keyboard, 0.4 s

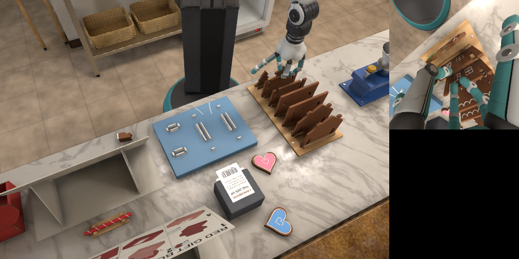R 322 799 791, 0 100 -1, 43 0 -90, 23, tips 0 -20 146, 112 -37 129, 12 16 147, -11 16 146, -112 -37 129. Base. Camera 927, -1 83 55, 100 2 0

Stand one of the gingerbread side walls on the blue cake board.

> d1 w1
